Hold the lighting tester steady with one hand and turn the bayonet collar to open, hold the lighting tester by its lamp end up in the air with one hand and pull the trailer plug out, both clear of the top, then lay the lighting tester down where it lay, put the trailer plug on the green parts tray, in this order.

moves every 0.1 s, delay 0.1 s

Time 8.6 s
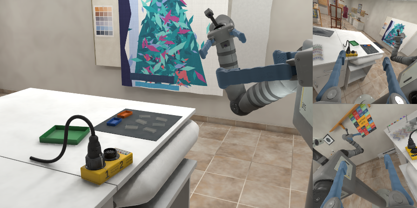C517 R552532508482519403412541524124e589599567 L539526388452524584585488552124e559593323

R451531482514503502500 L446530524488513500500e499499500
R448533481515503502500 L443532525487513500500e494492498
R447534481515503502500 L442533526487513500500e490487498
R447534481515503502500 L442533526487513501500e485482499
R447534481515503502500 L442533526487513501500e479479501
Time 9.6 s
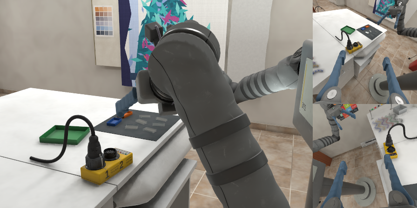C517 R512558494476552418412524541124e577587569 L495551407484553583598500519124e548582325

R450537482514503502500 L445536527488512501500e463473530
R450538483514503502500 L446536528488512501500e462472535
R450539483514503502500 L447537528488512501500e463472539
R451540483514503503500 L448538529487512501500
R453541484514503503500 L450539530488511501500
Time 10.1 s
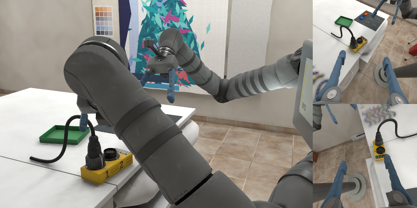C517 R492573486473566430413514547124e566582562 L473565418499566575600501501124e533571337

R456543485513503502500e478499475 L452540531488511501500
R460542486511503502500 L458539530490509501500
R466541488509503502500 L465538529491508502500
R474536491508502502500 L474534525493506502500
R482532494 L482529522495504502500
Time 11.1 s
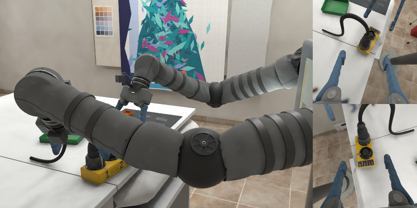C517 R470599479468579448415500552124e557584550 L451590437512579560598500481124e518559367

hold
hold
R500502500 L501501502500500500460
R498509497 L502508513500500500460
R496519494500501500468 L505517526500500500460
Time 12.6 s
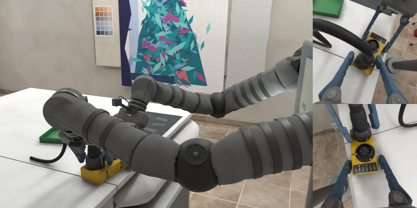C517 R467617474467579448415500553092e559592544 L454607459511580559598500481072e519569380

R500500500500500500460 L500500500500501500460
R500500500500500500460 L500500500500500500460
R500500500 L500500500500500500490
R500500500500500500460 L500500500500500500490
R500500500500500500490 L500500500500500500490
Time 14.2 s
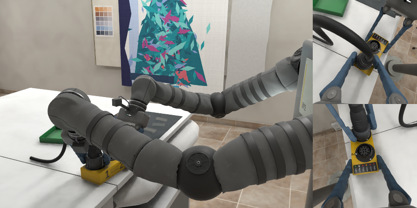C517 R467617474467579448415500553074e559592544 L454607459505580560600500491053e520572378

L498500500500476500500e512527487
L498500500501475500500
L498500500501475500500
L498500500501475500500e509517490
L498500500500476500500e507510488
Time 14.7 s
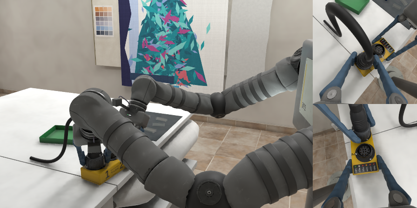C517 R467617474467579448415500553074e559592544 L453607459485580558597500525053e524582372

L498500500500476500500e504504487
L498500500500476501500e503500487
L498500500500475501500e501498489
L499500499500475501500e499495491
L499500499500475500500e498492493
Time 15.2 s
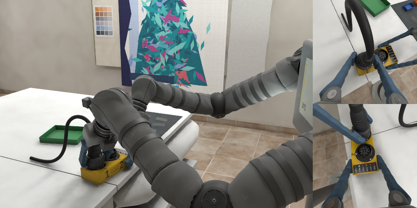C517 R467617474467579448415500553074e559593544 L452607459466580549582500557053e526584368

L499500499501476500500e496489495
L499500499501476500500e494487498
L499500499500476500500e493485501
L499500499500476500500e492483505
L500500499500476500500e489475506
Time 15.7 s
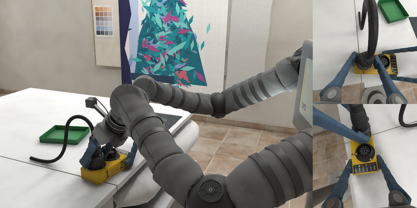C517 R467617474467579448415500553074e559593544 L452607458451580535559500581053e524580366

L500500499500475500500e486466507
R499500500 L500500499500475500500e485459509
L500500499500476499500e486458512
L500500499500478499500e488461516
L500500499500482499500e491470515
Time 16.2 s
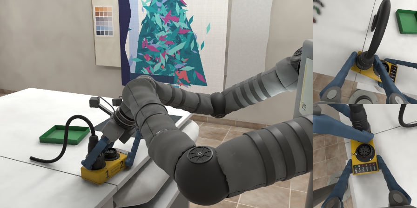C517 R467617475467579448415500553074e559593544 L451607457442579517528500596053e520568368

L501500499500487500510e494478512
L501500500499492500500e496485508
Le497489505
L501500500500498499500
hold
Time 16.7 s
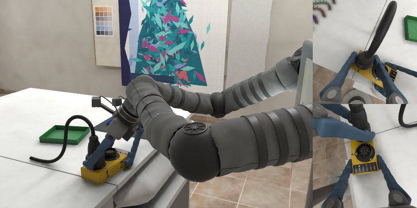C517 R467617475468579448415500553074e559592544 L451607457440579509514500599061e517559372

hold
hold
Le499495501
hold
L500499500e499490501
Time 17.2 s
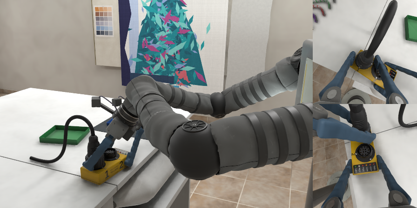C517 R467617474467579448415500553074e559592544 L451607457440580508514500599063e517558372

L500498500e499488500
L500489500500503500500e498481496
L500480501500507500500e499475492
L500474501500513500500e500473484
L500476502500518500500e502480479
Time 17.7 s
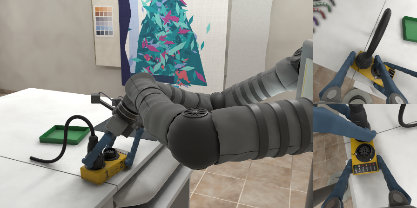C517 R467617474467579448415500553074e559592544 L451603457440580511517500598063e516552371

L500484501501522501500
L501491501501523500500
L501496501501524501500
L501499502501524500500
L501500502501524501500
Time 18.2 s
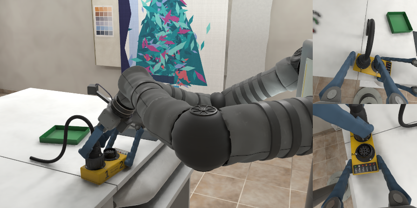C517 R467617474467579448415500553074e559592544 L452598458446579528546500589063e518548363

L501500501501524500500
L502500502501524500500
L501500501501524500500
L501501502501524501500
L501500501502524501484
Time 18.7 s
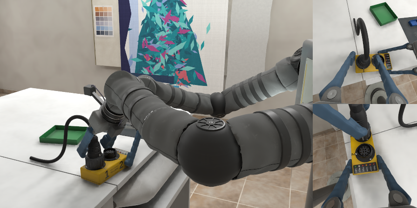C517 R467617474467579448415500553074e559592544 L452598458458579545572499569063e520551356

L501500501502524501500
L502500501501524500500
L502500501501524500500
L502500501501524501500
L502500501501524501500
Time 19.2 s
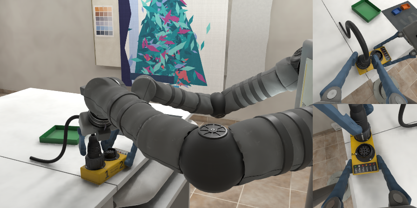C517 R467617474467579448415500553074e559592544 L453598459475578557591499541047e520553355

L502500501501524501500
L502504501501524501500
L502508500501522501500
L502509500501516500500
L501505500500509500500
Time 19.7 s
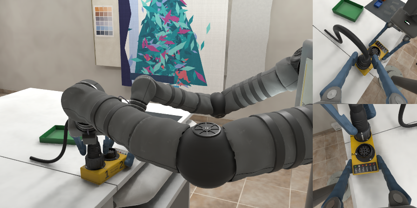C517 R467617474467579448415500553074e559592544 L453599459493577564599500510047e519554360

hold
L500501500500501500460
L500501500500500500460
L500501500500500500460
hold
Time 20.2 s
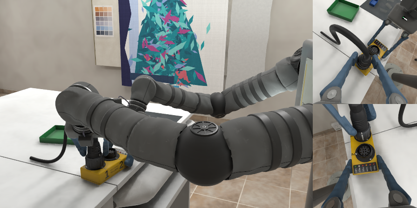C517 R467617474467579448415500553074e559592544 L453600459497576564600500505046e518554362

L500504500499500500490
L500504500500500500490
L500504500500500500490
hold
hold
hold
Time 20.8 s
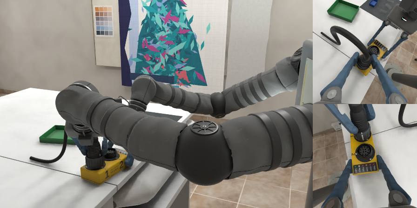C517 R467617474467579448415500553074e559592544 L454599459497576565600500505039e518554362

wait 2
R500486500 L500489500
R500470500 L500472500
R500449500 L500451500
R500438500e484470505 L500438500
R500439500e485471503 L500440501
R500449500 L499448500
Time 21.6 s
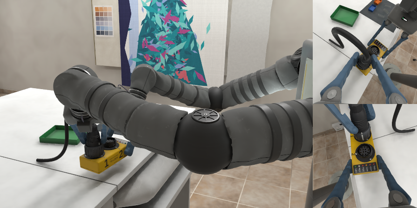C517 R467605474467579449415500553074e555586545 L454588459497576564600500505039e518548362

R500466500 L497459496503500499500
L495470493504500497500
R501495500501500504500 L495484499500500496500
R502501501503500505500 L497494506493500498500
R502503503500500499500 L503498506495499505500
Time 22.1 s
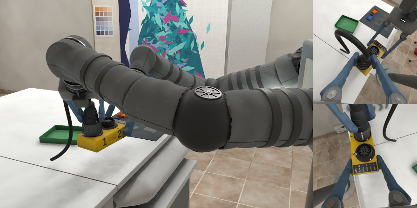C517 R466591474467579448415499553074e551579545 L453573458499575566600497504039e517540364

R501502502496498493500 L508497500501498511500
R501502498497498493500 L503493491507498506500
R501502498501500498500 L495491490507500497500
R501503501505502505500 L493495499500501492500
R501504503505502507500 L495499507493501494500
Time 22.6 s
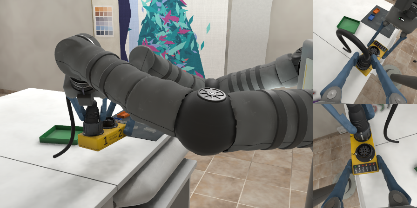C517 R467591474470578446415503552074e551578545 L454572458495575566600502506038e518541361

R501504503501500500500 L503500505494500504500
R500502501497498493500 L507498499501499510500
R500501499498498494500 L502494492507499506500
R501501499501500499500 L495491490507500497500
R501501501505502505500 L493495499500501492500
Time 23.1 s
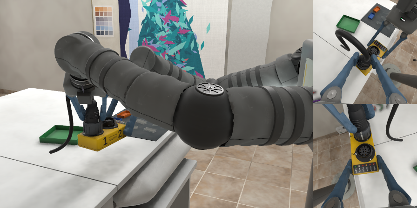C517 R467591474469578445414502552074e552579546 L454572459493576564600504506038e518540361

R501503502505501507500 L495499507492501494500
R501503503501500500500 L502500505494500503500
R501501502496498493500 L508498499501499510500
R501501499497498494500 L502494492507499506500
R500500499501500499500e498500496 L495492490507500497500
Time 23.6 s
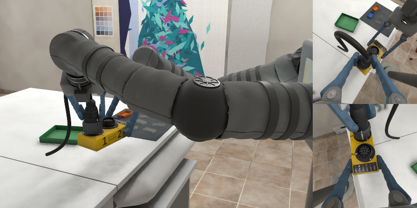C517 R467592475467578447415500553074e552579547 L454572460496578562600501505038e517538364

R500501501504502505500 L493495499499501492500
R501502503505502507500 L495499507492501494500
R501502503501500500500 L503500505494500503500
R501501502497499493500 L508499499501499510500
R500501499497498494500 L502495492507499506500
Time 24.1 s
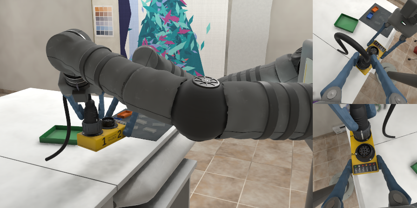C517 R467591475465578449416498555074e553580546 L453572460499578562600498504038e517537367

R500501499501500499500 L495492490507501497500
R500501501504502505500 L493495500500502492500
R501502503505502507500 L495499507492501493500
R502502503500500501500 L503500505494500503500
R501500502496499494500 L508498499501499510500
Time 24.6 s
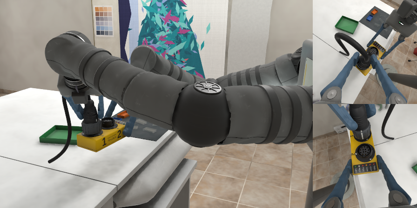C517 R466591474466579449416499554074e552579546 L453571459500576565600497504037e517538366

R500500499497498494500 L502494492507499506500
R500500499501500499500 L495492490507500497500
R500501502504502505500 L492495499499501492500
R501502503505502507500 L495499508492501494500
R501502503500500500500 L503500506494500503500
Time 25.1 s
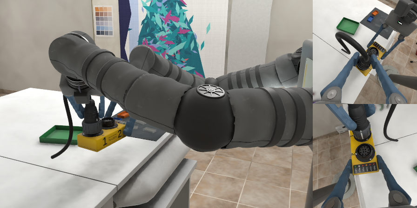C517 R467591474468579448415501553074e551578546 L453571458498575567600499505037e518539363

R500501502496498494500 L508498499501499510500
R500500500497498494500 L503494491507499506500
R500500500501500499500 L495491489507500497500
R501501501505502506500 L492494499499501491500
R502503503505502507500 L495499508492501493500
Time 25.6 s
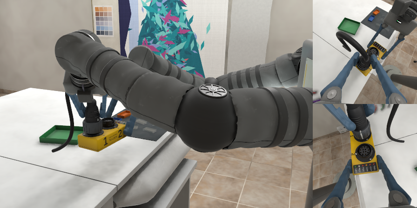C517 R467591474470579446414503552074e551577546 L454570458494575566600503506037e518539361

R501502503500500500500 L503500506494501503500
R500501502496499493500e496499494 L509498500501499511500
R500500499497498494500e495498494 L505496495504500508500
R500500499500500499500 L500495495504500500500
R500500502502502502500 L496495499501501495500
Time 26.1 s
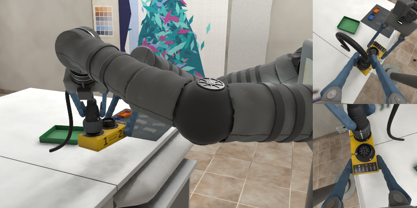C517 R467592474470578445414503551074e551578546 L454570459492576564600505506037e518538361

R500501503502502502500 L497496500
hold
hold
hold
hold
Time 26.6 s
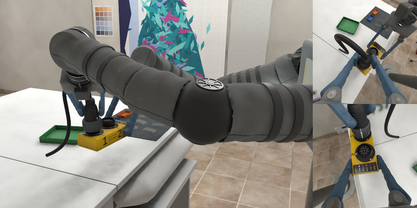C517 R467591474467578447415500553074e552579546 L453569459496576565600500506037e518537363

L497495495502501499500
R501501501501500500500 L496494494503501498500
R501502500503500502500 L496496499498500497500
R502502500503500504500 L498499506493500499500
R501502502500500499500 L503499505495500504500
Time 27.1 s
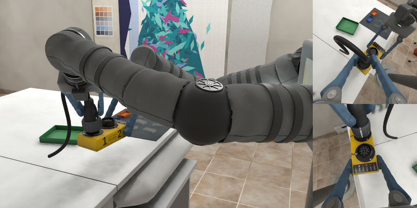C517 R467591474467579448415500553074e552579546 L453569458499575566600498505037e517538364

R500501502497499493500 L508497500501500510500
R499497500497499495500 L505497495503500507500
R500497499499500500500 L500496496503500500500
L498497500500500495500
R500499501
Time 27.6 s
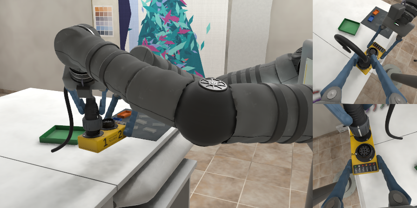C517 R467592474470579447415503552074e551578546 L454568459494576565600504505037e518537362

R500499500500500501500
L500499499500500500500
L500499500
hold
hold
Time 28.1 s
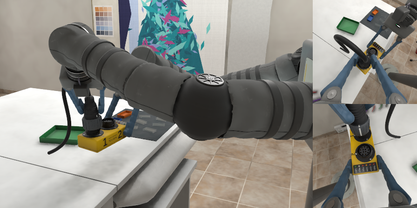C517 R467592475468579448415500553074e552578546 L453568459497577564600500505037e518536364

hold
hold
hold
hold
hold
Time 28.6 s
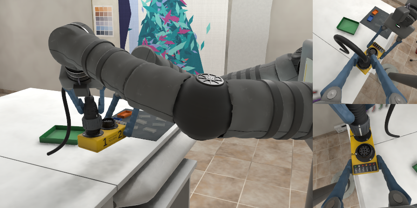C517 R467592475468579448415500553074e552578546 L453567459497577564600500505037e518536364

hold
hold
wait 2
R500500500 L500491500
R500502500 L500483501
R501506500 L499483502
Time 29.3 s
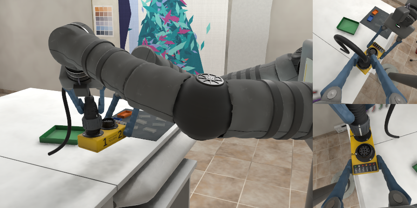C517 R467592475468579448415500553074e552578546 L453567459497577564600500505037e518536364

R501511499 L497488502500499500500
R500521499 L492495503500498500500
R500531500499500501500 L488497505500497500500
R500542500e513528496 L483498509500495501500
R500547500 L479499513500493501500
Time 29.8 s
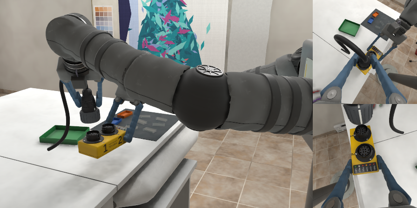C517 R467598474468579448415500553074e553581546 L451563460496577564600500507037e517533367

R501544500 L476501519500490501500
R500537500 L474503524500488501500
R501527501 L475509531499487500500
R500519500499500500530 L477514535499486500500
R500511500 L481522536499486500500
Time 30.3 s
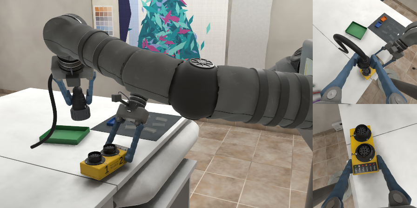C517 R467614474468579448415500553074e558591544 L442564467488577563598500519037e516532378

L485528534499486501500
L490535530500488501500
L493540526500490501500
L496543522500492501500
R501499501 L498544517500494501500
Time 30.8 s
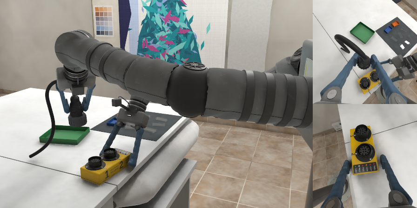C517 R467617474468579447415501553104e559592544 L436575481478578559593500536037e515537391

R502494503 L499544513500496501500
R505487508 L500543509500497500500
R509476519500501501500 L500540506
R512467530 L500537504500498500500
R506463542498502502500e511487528 L500533502
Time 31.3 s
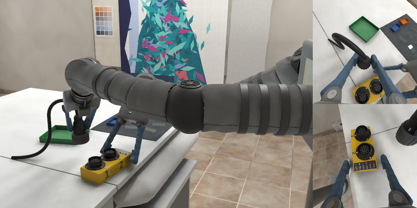C517 R468614477467578447415500553105e559591547 L436592486474578557591500542037e515546393

R496465549496502503500e510488524 L500529502
R478473549493503504500 L500525501
R463481546491504506500 L500522501
R454490536491504506500 L500518500
R454495527492505506500 L500514500
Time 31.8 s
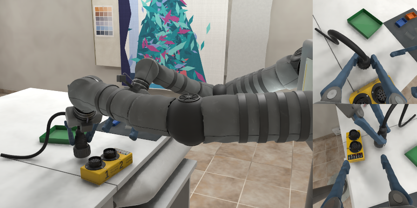C517 R465601494462573444417500556105e562586555 L436604487473577557590500543037e516552394

R462498517494504505500 L501510500
R473500510496503504500 L501507500500500499538
R484501506498502502500 L500504500
hold
R497500501
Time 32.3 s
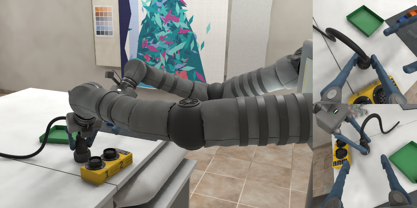C517 R451600502455566439420500560105e558584551 L436608487473577557590501543037e516554395

hold
L500500500500500500500
hold
hold
L502494496
R500500499 L505487490
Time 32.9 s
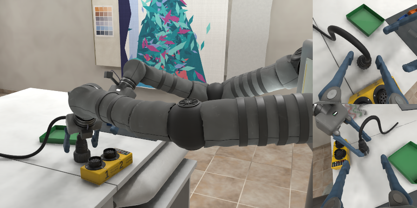C517 R450600502455566440420500560105e558584551 L436609487473578557590500543075e516555395

R497501496 L510475479
R494501492500500500470 L516466469
R488504483 L522461460
R483506475500500500460 L526459454
R477511466e481499468 L529462451
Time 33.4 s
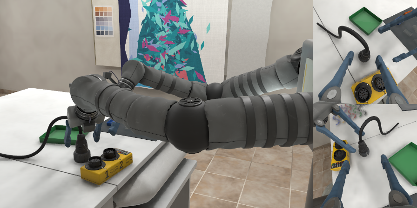C517 R448600500455566440420500560104e556584549 L440599478472578557590501543075e515550381

R473515462500500500472 L531465449
R474517463 L530470452
R477518468 L528476457
R484515478 L522483467
R489512486 L516490477
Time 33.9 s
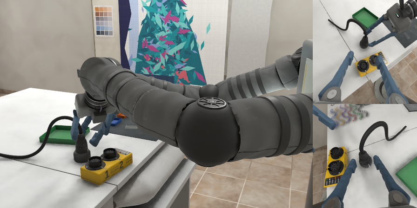C517 R439606486455566439420501560058e549582536 L451586459472577557590501543075e519543356

R494507493 L509495487
R497504497
hold
R500501499500500500460
R500500500500500500460
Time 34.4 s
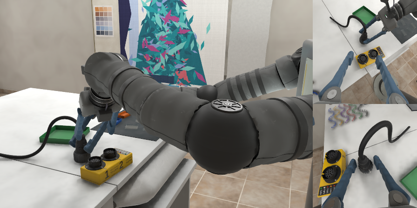C517 R436609483455566440420500560058e547581532 L455583453473578557590500543075e522542349

R500500500500500500460
hold
R500500500500500500460
R500500500500500500460
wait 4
R500495500
R500488500
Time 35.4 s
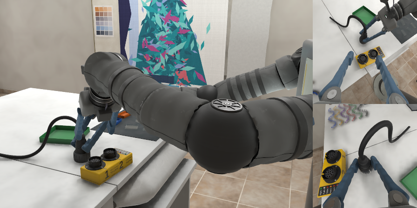C517 R436609483455566440420500560039e547582532 L455583453473578557590500543075e522542349

R500475500
R500462500
R499446502500501500500
R498435504500502500500e491471506
R496428509500504500500e490466505
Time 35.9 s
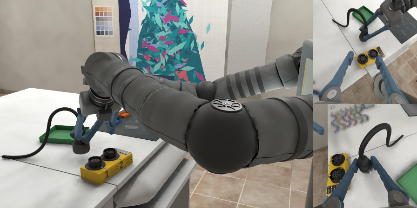C517 R436599483455566440420500560039e545577534 L455583453473578557591500543075e522542349

R493428514500507501500
R487433525500512500500
R482443537500518500500
R477457546500523500500
R475470551500525501500
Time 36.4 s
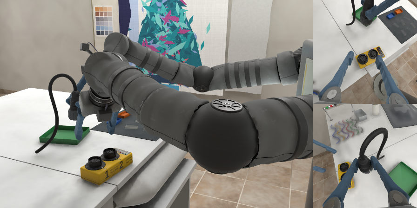C517 R432572490448566445428501569039e542562536 L455583453473578557590500543075e522542349

R474482554500526501500e502485511
R474492554500527501500e503486512
R474500554500527501500e503487511
R474508554500527501500e503488509
R475519553501526501500e502492506
